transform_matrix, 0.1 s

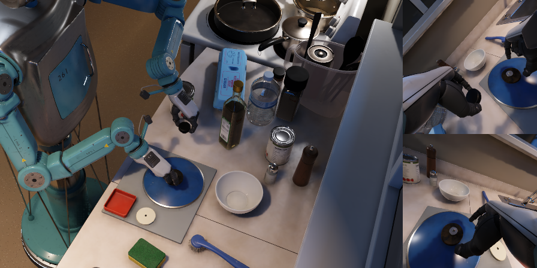R 479 -108 84, 15 30 -94, 89 -45 0, 44, tips 15 6 124, 15 87 126, 7 44 74. L 479 45 148, 0 0 -100, -98 21 0, 21, tips 15 -22 125, 15 -70 125, 6 -45 63. Camera 814 -1000 1448, -16 61 -77, 94 33 6
right matrix: 0.424 0.893 0.150 0.479 0.840 -0.450 0.305 -0.108 0.340 -0.004 -0.941 0.084; gripper: 0.044; thumb: 0.015 0.006 0.124; index: 0.015 0.087 0.126; middle: 0.007 0.044 0.074
left matrix: -0.208 -0.978 -0.003 0.479 -0.978 0.208 0.001 0.045 0.000 0.003 -1.000 0.148; gripper: 0.021; thumb: 0.015 -0.022 0.125; index: 0.015 -0.070 0.125; middle: 0.006 -0.045 0.063

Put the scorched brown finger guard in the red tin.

right matrix: 0.423 0.894 0.149 0.485 0.840 -0.449 0.306 -0.095 0.340 -0.005 -0.940 0.079; thumb: 0.015 0.007 0.124; index: 0.015 0.087 0.125
left matrix: -0.208 -0.978 -0.003 0.480 -0.978 0.208 0.001 0.045 0.000 0.003 -1.000 0.148; gripper: 0.005; thumb: 0.016 -0.039 0.120; index: 0.017 -0.056 0.122
